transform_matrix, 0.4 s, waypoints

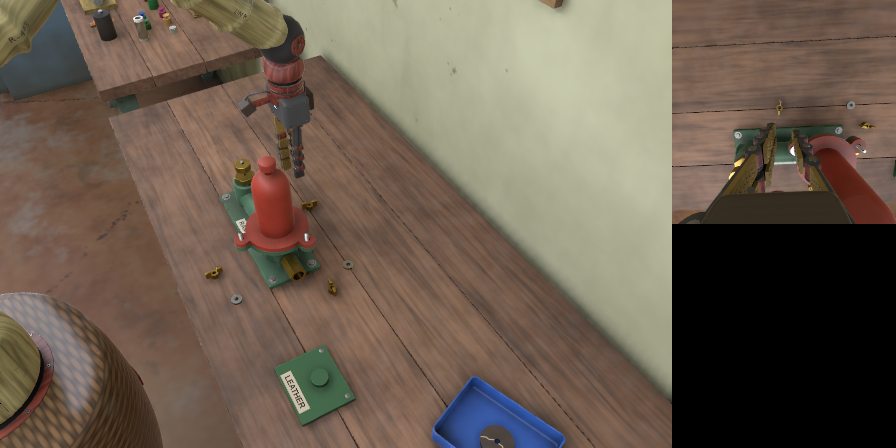R 687 83 151, 0 0 -100, -35 -94 0, 25. Camera 100 -603 902, 49 48 -72, 67 -74 -3
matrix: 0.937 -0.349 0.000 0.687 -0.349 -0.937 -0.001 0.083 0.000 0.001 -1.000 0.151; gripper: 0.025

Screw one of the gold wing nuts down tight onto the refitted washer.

matrix: 0.878 -0.479 0.002 0.714 -0.479 -0.878 -0.002 0.084 0.003 0.001 -1.000 0.067; gripper: 0.023
